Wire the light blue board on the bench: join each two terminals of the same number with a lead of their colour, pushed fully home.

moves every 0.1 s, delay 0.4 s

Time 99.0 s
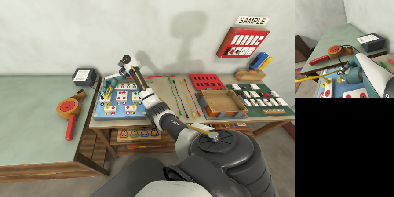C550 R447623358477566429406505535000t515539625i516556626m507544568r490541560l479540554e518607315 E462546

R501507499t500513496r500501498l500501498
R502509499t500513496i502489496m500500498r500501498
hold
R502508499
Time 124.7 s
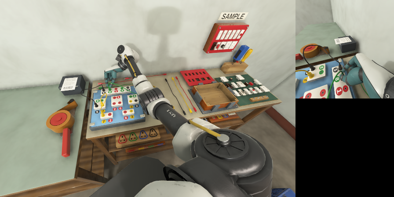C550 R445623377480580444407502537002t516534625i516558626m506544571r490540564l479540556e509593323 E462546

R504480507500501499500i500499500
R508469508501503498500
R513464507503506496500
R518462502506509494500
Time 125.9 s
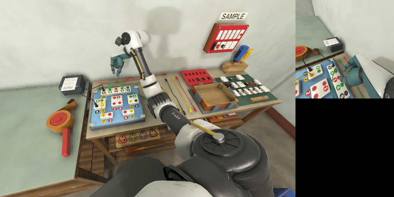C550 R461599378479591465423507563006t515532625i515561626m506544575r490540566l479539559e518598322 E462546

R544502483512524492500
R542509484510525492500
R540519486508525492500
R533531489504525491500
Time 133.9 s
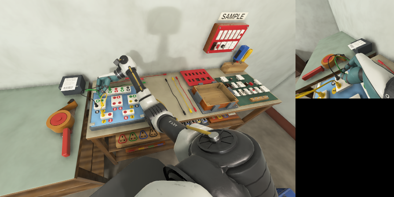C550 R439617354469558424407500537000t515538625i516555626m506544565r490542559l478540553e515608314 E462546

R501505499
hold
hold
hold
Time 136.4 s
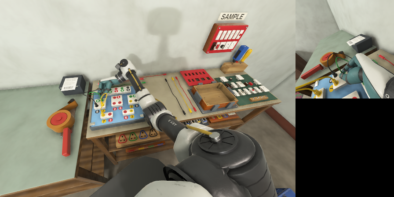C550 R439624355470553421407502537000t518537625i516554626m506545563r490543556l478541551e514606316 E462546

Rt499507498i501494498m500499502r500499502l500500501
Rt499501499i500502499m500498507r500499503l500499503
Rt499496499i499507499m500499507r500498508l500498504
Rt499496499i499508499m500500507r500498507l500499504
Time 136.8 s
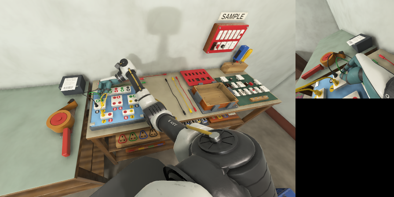C550 R439624355471553420407504537000t517537625i517554626m506545563r490543556l478541551e514606315 E462546

Rt499496499i499507499l501499503
Ri499503500m500500505r500500502l501500504
Rt499500500m500500505r500500502l501500504
R501497500l501500505
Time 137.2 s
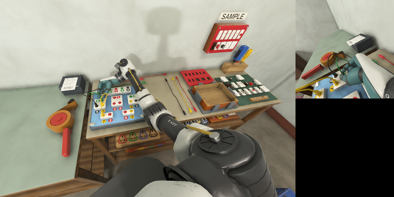C550 R439624355470553420407504537001t516534625i516557625m506543570r490541562l478540555e514607315 E462546

R503492507
R506484514l500499503
R512476520501503499500
R518469523502507498500m499500500
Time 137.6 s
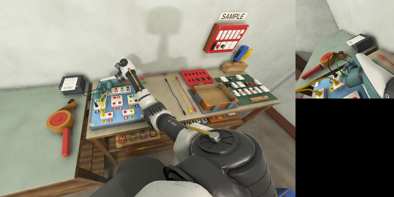C550 R439624355470553420407504537006t515532624i515562625m506543576r490540566l479540560e514607315 E462546

R526463525502514495500m499500499l501499499
R533456526503521493500l502498497
R538461524503526491500m500500498l500500496
R536471523501527491500
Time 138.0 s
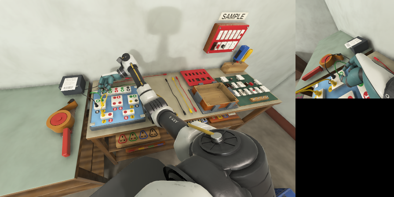C550 R442618361469553421408505539005t515532624i515562625m506544577r490540567l478539565e515603318 E462546

R536479525500527491500
R536486525500526491500m500500499
R538492526501526491500
R538496525501526492500
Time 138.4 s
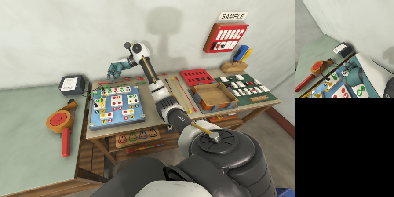C550 R455603372453559435425512565005t515532624i515561625m506544576r490540567l479538561e527603321 E462546

R538497524501527492500
R538497524501528492500
R537498524501527493500
R537499525502527494500
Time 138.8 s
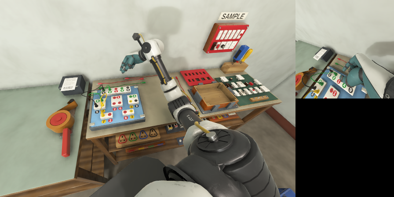C550 R470599385440567456457519588005t515532624i515561625m506544575r490540567l478539560e542602321 E462546

R536498525502527495500
R536498524502527495500
R536498524503528495500
R535499524503528495500
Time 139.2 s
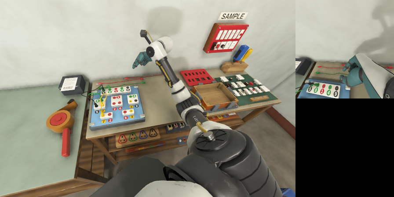C550 R486598397435574483497520598005t515532624i515561625m506544575r490540567l478539560e551602320 E462546

R535500524503528496500
R534501524504528497500
R533508523504528497500
R531515522504528497500
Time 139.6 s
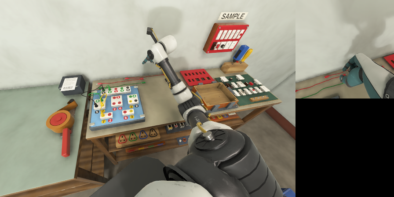C550 R502598409438578511537516592005t515532624i515561625m506544575r490540567l478539560e554602319 E462546

R527525520503528497500
R523533517503528496500
R519542514503528496500
R516546511504527497500
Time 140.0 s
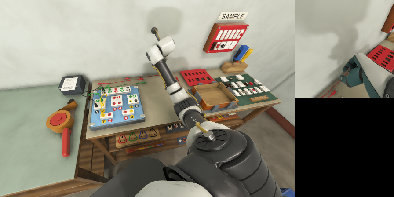C550 R517601421452579538571509570005t515532624i515561625m506544575r490540567l478539560e549603320 E462546

R514544510503521497500
R512538509502514498500
R510529508502508499500
R508522506
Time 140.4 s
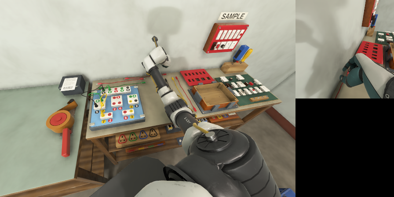C550 R528615429475579557593503537005t515532624i515561625m506544575r490540567l478539560e539605319 E462546

R505511502
hold
hold
hold
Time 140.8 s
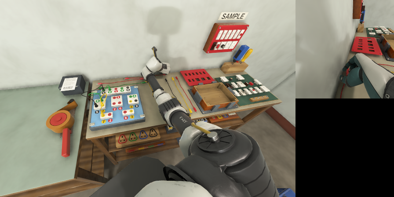C550 R533631433488577563598500520005t515532624i515561625m506544575r490540567l478539560e531605320 E462546

hold
R498505500
R497512501
R497515500
R498512499
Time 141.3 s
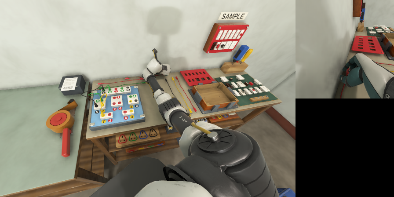C550 R534633434488577563598500520005t515532624i515561625m506544575r490540567l478539560e531605320 E462546

R500508499
R501504498
R501501493
R502499487
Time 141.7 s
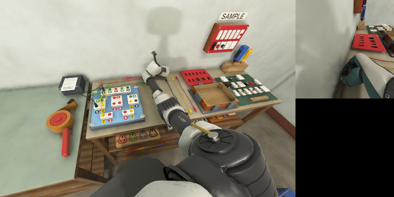C550 R533638435488577563598500520005t515532624i515561625m506544575r490540567l478539560e529604320 E462546

R503498484l500500499
R503498483
R503499484
R503498486
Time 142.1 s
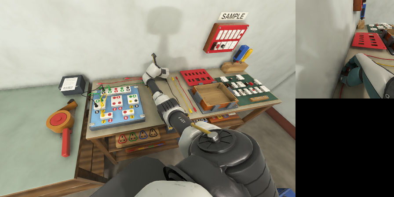C550 R533641433488577563598500520005t515533624i515561625m506544575r490540567l479539560e529605319 E462546

R501494493i500501501
R499489501
R499481504
R499477503
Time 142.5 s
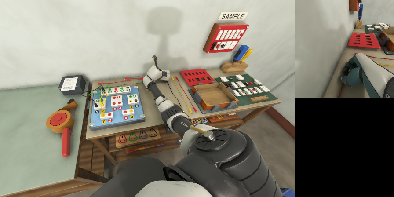C550 R535641427488577563598500520005t515533624i516561625m506544575r490540567l478539559e535611314 E462546

R500482501
hold
hold
hold
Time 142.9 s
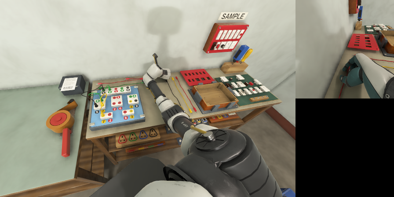C550 R535636427488577563598500520005t515533624i516562626m506544575r490540567l478539559e536611314 E462546

R499487497499495499500
R499477495497490498500
R501471494494483495500
R502473495491478493500
R501474497491475493500
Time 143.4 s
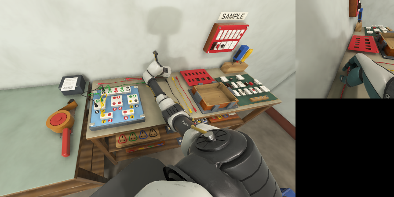C550 R535633428488577563598500520005t515533624i516562626m506544575r490540567l478539559e536610315 E462546

R500476497491474493500
R499476497491473492500
R499476497491473492500
R500476497492473493500
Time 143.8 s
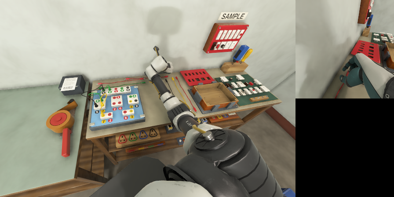C550 R535624426480583552591496541005t515533624i516562626m506544575r490540567l478539559e543609316 E462546

R500475497492473493500
R499473496493473493500
R498471496494474494500
R499472495496482496500
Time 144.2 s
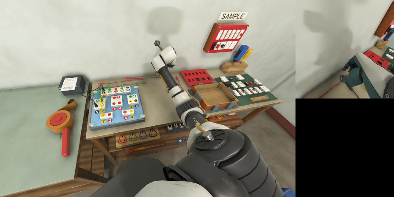C550 R534615425473591532569495573005t515533624i516562626m506544575r490540567l478539559e552603319 E462546

R500475494498492498500
R499484495
hold
R500498498
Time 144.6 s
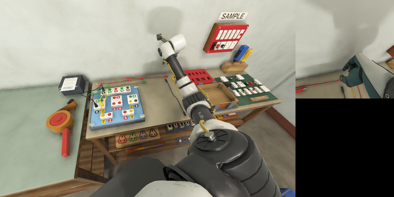C550 R534605423474596512536498593005t515533624i516562626m506544575r490540567l478539559e558595323 E462546

hold
B500500501
B496498511
B489495529
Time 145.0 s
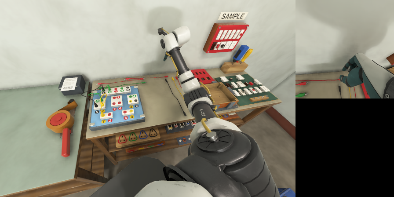C550 R534599422475597508529500596005t515533624i516562626m506544575r490540567l478539559e558592325 E462546

B483493544
B481492548
B484493541
B491496525
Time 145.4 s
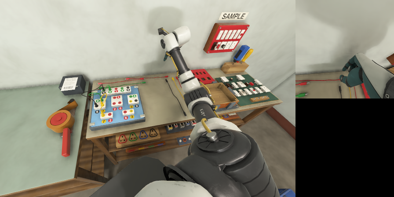C550 R534599421475597508529500596005t515533624i516562626m506544575r490540567l478539559e559591325 E462546

hold
hold
hold
hold
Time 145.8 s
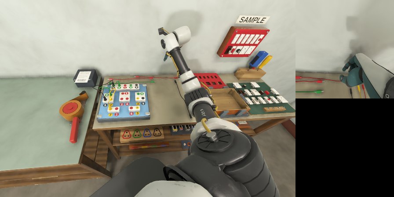C550 R534599422475596508529499596005t515533624i516562626m506544575r490540567l478539559e558591326 E462546

hold
hold
hold
hold
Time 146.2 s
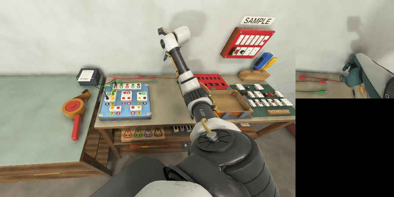C550 R534599421475597508529500596005t515533624i516562626m506544575r490540567l478539559e558591325 E462546

R501499499
R507505499501498497500
R514512499501496494500
R518518500502492488500
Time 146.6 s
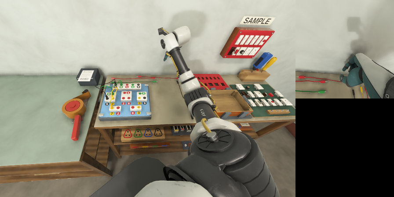C550 R534599422475596508529500596005t515533624i516562626m506544575r490540567l478539559e558591325 E462546

R519521500502487482500
R518521500502485478500
R517520500501485477500
R518521499499485476500
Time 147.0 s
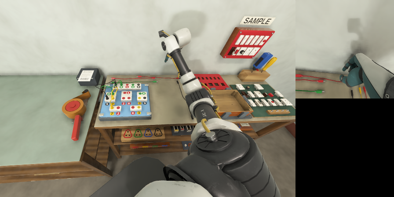C550 R537602422479597508526498596005t515533624i516562626m506544575r490540567l478539559e561592324 E462546

R518522499497487475500
R519523500498490474500
R519526500499492474500
R521528501500495476500
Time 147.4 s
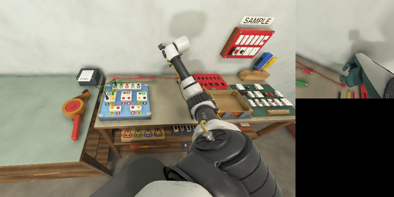C550 R546611423506599509505491599005t515533624i516562626m506544575r490540567l478539559e562595321 E462546

R522529501500497479500
R519525501500499487500
R514518500500500495500
R508508499500500499500
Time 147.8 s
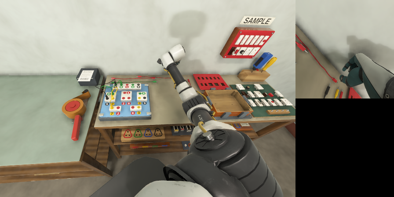C550 R555622423540591509486496599005t515533624i516562626m506544575r490540567l478539559e557600320 E462546

hold
R500498499
hold
hold
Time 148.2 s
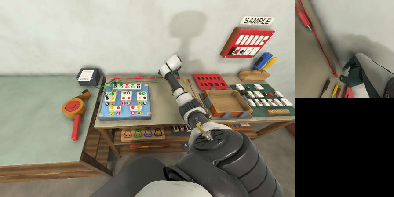C550 R564633424557581510483500599005t515533624i516562626m506544575r490540567l478539559e555603318 E462546

hold
hold
R497502498502502493500
R494506497504503485500
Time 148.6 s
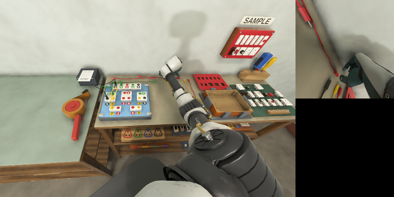C550 R564634424558581510483500599005t515533624i516562626m506544575r490540567l478539559e555603318 E462546

R491509497504503482500
R492507498504503482500
R493507498505503482500
R494509497504503483500t500501500i500497499
R496509498503501489500t501505499i501493498m500500498r500500498l501501499
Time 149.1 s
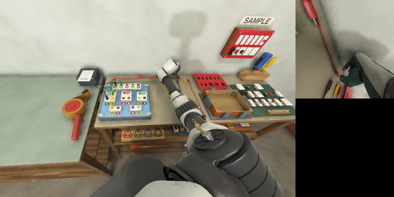C550 R563635424568572511486499599005t515533624i516562626m506544575r490540567l478539559e551606317 E462546

R498509499t500504500i500496500m501500500r500500499l501500500
R500506498t500503499i500498499m500500499
R501502498t500500501i500501501m500500501r500500501l500500501
R503500499t500503499i500497499m500500499r500500499l500500499
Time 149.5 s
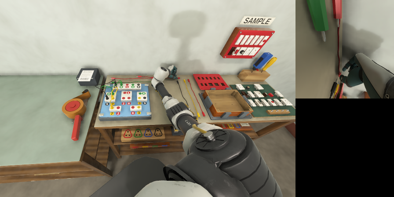C550 R561639424584554511490496599004t515533624i516560625m506544574r490540566l478539559e541608316 E462546

R506499499m500500497r500500497l500500498
R505499499t501504499i501496499l500500497
Ri501496499m500500497r500500497
Rm500500497r500500497l501501498
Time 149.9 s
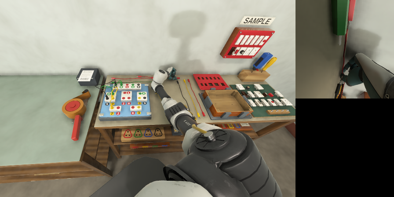C550 R561642424585552512489495599000t514537624i516557625m506544574r490540566l479539559e539609316 E462546

Rm500500497l501501498
Rm500500497r500501498l500501498
hold
R501499498499501501500
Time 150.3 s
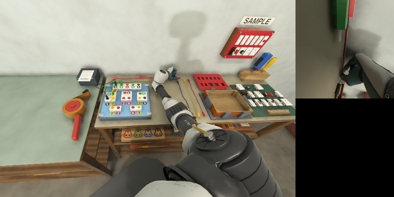C550 R563642424585552512489495599000t515538624i516555625m506544570r490540562l479539556e540608317 E462546

R502498498499501503500
R503494498499500509500
R503490498499500515500r500501499
R501484498499500514500i500497499
R500482498499500509500
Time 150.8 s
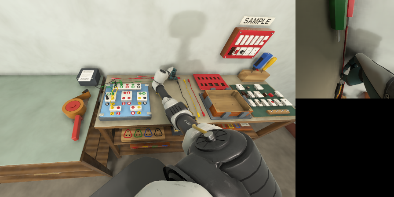C550 R563642424584553511489496599000t515538624i516555625m506544567r490541560l478540554e540608317 E462546

R499486498499500505500m500500501r500500501
R500493499
hold
hold
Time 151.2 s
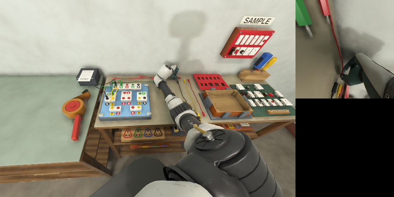C550 R563638424574567511490495599000t515538624i516555625m506544567r490542559l478540554e544608316 E462546

R494489498501499498500
R488479497501498495500
R481470496500496491500
R477465495500494486500
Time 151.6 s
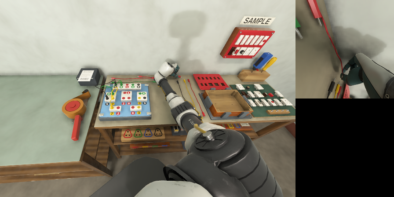C550 R563636424572569510490496599000t515538624i516555625m506544568r490542560l478540554e546607317 E462546

R473460496500492480500
R471457497499491476500
R470456498498491474500
R470456498498491473500
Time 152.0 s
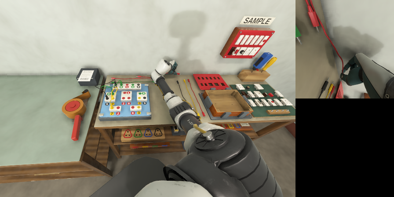C550 R557628423577562513486497599000t515538624i516555625m506544568r490542560l478540554e544607317 E462546

R470456498497492473500
R471455498497493473500
R470453498497493472500
R469452498497494472500
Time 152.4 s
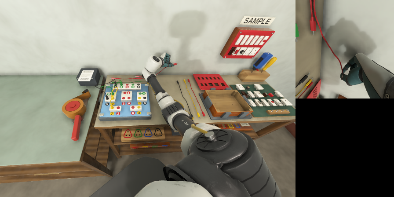C550 R546609423592532524473505596000t515538624i516555625m506544568r490542560l478540554e535608317 E462546

R468449498497495474500
R469447496497496475500
R475445490497498478500
R487447482497500482500
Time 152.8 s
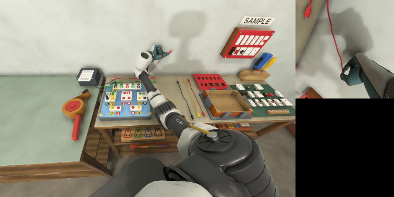C550 R533589423594496533468522592000t515538624i516555625m506544568r490542560l478540554e526607317 E462546

R509459469497503487500
R528474457497506490500
R541487452497507493500
R545492452497507495500
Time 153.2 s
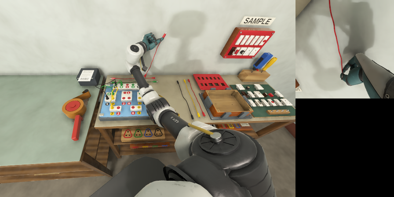C550 R522567421586467538474536590000t515538624i516555625m506544568r490542560l478540554e517603318 E462546

R546494452496508496500
R545494452495508496500
R546494451495508497500t501504499i501496499m500500499r500500499
R544496452494507497500t501505499i501495499
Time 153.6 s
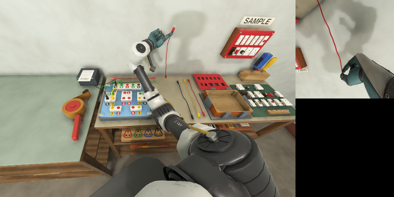C550 R533557404584457534486543589000t515538624i516555625m506544568r490542560l478540554e524609315 E462546

R535504453492503497500m500500498r500500498l500500499
R522515457490499497500
R500531475488491497500t501506498i501494498
R481543496487483498500
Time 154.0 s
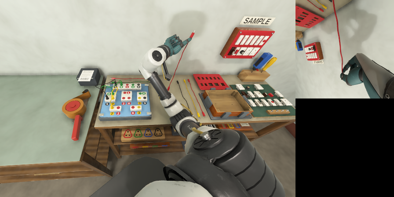C550 R552555384584454529497549587000t515538624i517555625m506544567r490542560l478540554e546613310 E462546

R469545508487478499500t500505499i500495499
R465541513487476499500i500495498
R464538514487475500500t501506498i501494498
R464537515487474501500t501507498
